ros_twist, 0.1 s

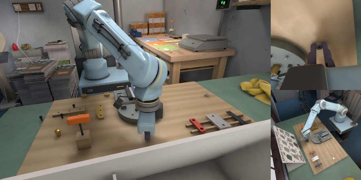R 673 153 27, 0 1 -100, 94 -34 0, 16. Camera 1021 46 349, -88 19 -44, 23 97 -4

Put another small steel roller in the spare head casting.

twist: {linear: {x: -0.010, y: -0.001, z: 0.040}, angular: {x: 0.00, y: 0.00, z: 0.00}}
gripper: {position: 0.000}
